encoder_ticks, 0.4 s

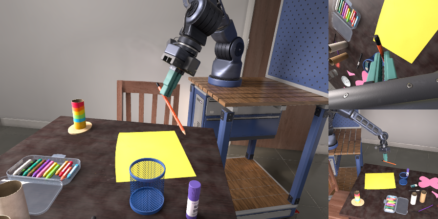R joints -24 41 45 101 -68 49 -19, 637 536 227, 43 9 -90, -74 -54 -40, 6. Camera 760 1106 390, -19 -92 -35, -98 19 4
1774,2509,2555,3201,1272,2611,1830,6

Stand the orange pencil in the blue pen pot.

1702,2550,2534,3070,1251,2761,1603,0
